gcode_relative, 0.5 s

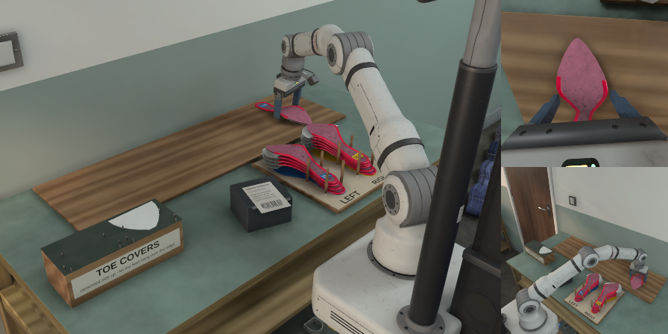R 734 -319 43, 14 -3 -99, -15 99 -5, 94. Base. Camera -419 921 833, 63 -59 -51, -68 -73 1

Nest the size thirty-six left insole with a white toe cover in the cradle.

G91 G1 X0.2 Y0.2 Z-0.3 A0.0 B0.0 C0.0 S75.6
